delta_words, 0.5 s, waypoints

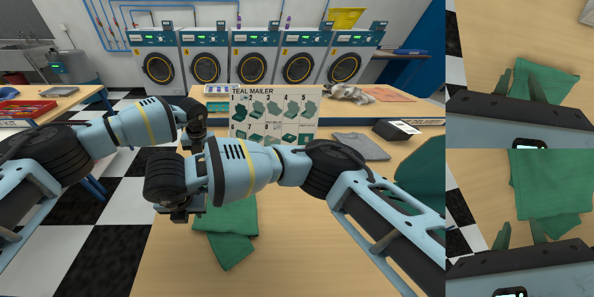R -90 421 187, 4 99 13, 100 -4 0, 39. L -79 426 400, 5 100 -1, 100 -5 0, 36. Base. Head 0 42. Camera 512, 0 67 74, 100 0 0

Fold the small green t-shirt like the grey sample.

R right 2 up 2 near 5 tipaway 0 L right 2 up 4 near 4 tipaway 0 B497499500 E500500
